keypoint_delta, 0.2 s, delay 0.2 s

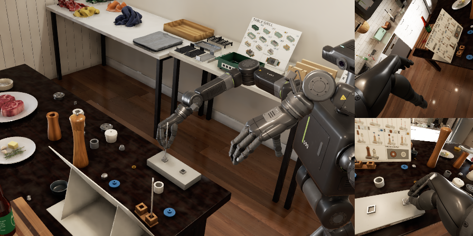R 19 958 1345, 1 89 -45, -97 -10 -21, 0, tips 15 43 124, 24 56 126, 6 54 125, -10 41 62, -21 40 56. L 232 565 779, 0 100 0, 99 0 15, 96, tips 15 12 123, 21 -106 124, 4 -106 125, -13 -107 122, -28 -104 102. Base. Camera 1056, 3 52 85, 100 -7 0

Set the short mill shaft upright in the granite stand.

R500497473500513535500514534t500501499i499499499m500500500r500500500l500500500 L500500500500500500500500500 B500500500
